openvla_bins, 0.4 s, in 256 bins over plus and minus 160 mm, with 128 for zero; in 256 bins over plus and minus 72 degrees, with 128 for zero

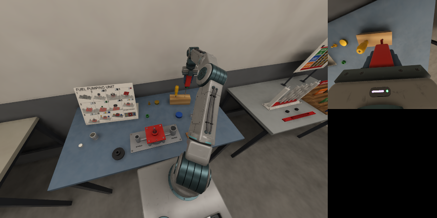R 194 -225 893, 0 66 75, 100 -1 1, 42. Base. Camera 759, 0 -66 -75

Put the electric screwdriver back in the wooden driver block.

128 147 150 128 128 128 74 128 128 128
